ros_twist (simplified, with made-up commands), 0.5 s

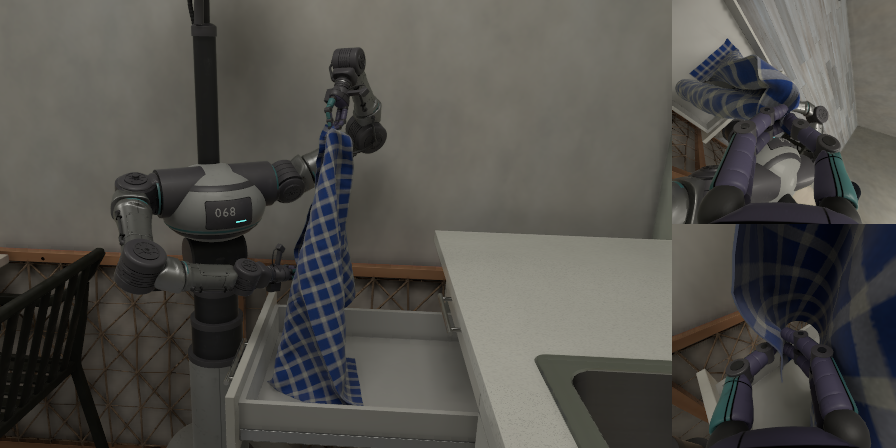R 190 148 865, -29 94 -16, 96 29 -1, 0, tips 0 -8 97, 8 3 98, -8 2 98. L 232 197 1203, 42 -47 -78, 24 -77 59, 0, tips 0 5 96, 8 -2 98, -8 -2 97. Camera 1380 -451 1382, -83 48 -29, 49 87 2

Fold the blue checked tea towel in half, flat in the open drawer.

right_twist: {linear: {x: 0.000, y: -0.005, z: 0.125}, angular: {x: -0.16, y: 0.05, z: -0.10}}
right_gripper: {position: 0.000}
right_thumb: {thumb_x: 0.000, thumb_y: 0.000, thumb_z: 0.000}
right_index: {index_x: 0.000, index_y: 0.000, index_z: 0.000}
right_middle: {middle_x: 0.000, middle_y: 0.000, middle_z: 0.000}
left_twist: {linear: {x: 0.026, y: 0.058, z: -0.005}, angular: {x: 0.54, y: -0.39, z: -0.29}}
left_gripper: {position: 0.000}
left_thumb: {thumb_x: 0.000, thumb_y: 0.000, thumb_z: 0.000}
left_index: {index_x: 0.000, index_y: 0.000, index_z: 0.000}
left_middle: {middle_x: 0.000, middle_y: 0.000, middle_z: 0.000}
